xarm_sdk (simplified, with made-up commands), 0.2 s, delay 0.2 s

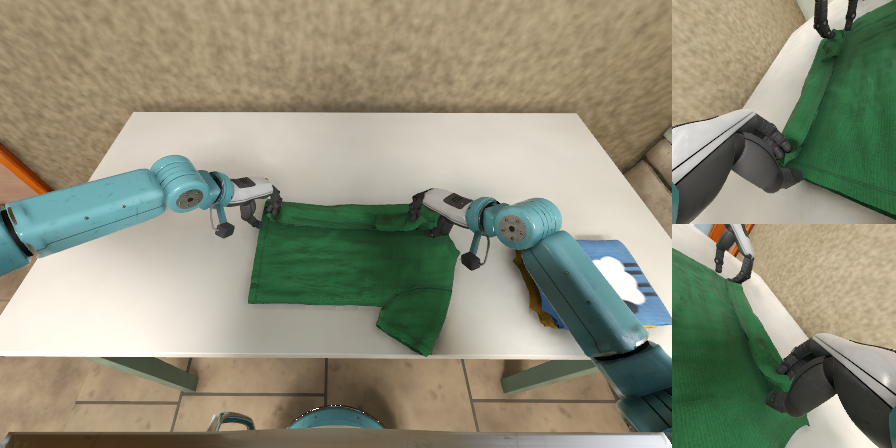R 518 -184 830, 21 15 -97, 79 55 26, 29, tips 16 25 124, 21 69 125, 4 69 125. L 541 155 825, 5 -4 -100, -77 64 -6, 29, tips 15 -25 124, 21 -69 126, 4 -68 125. Base. Head 0 54. Camera 138 0 1361, 58 0 -81, 0 -100 0
right.set_servo_cartesian([517.7, -184.3, 830.3, 165.2, -0.4, 125.0])
right.set_gripper_position(254)
right.move_thumb(15.7, 25.2, 123.9)
right.move_index(20.8, 69.1, 125.0)
right.move_middle(4.3, 68.7, 125.1)
left.set_servo_cartesian([541.0, 155.1, 825.4, -176.5, -0.1, -129.9])
left.set_gripper_position(255)
left.move_thumb(15.4, -24.7, 124.4)
left.move_index(20.7, -68.7, 125.5)
left.move_middle(4.1, -68.3, 125.2)
base.move(0.0, 0.0, 0.0)
head.move(0.1, 54.5)

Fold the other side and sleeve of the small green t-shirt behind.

right.set_servo_cartesian([517.7, -184.3, 837.3, 165.2, -0.4, 125.0])
right.set_gripper_position(232)
right.move_thumb(15.5, 25.6, 124.1)
right.move_index(21.0, 67.1, 125.2)
right.move_middle(4.4, 68.0, 125.2)
left.set_servo_cartesian([540.0, 155.1, 831.4, -176.5, -0.1, -129.9])
left.set_gripper_position(236)
left.move_thumb(15.3, -25.3, 124.8)
left.move_index(20.5, -68.1, 125.7)
left.move_middle(3.9, -67.4, 125.2)
base.move(-0.1, 0.1, 0.0)
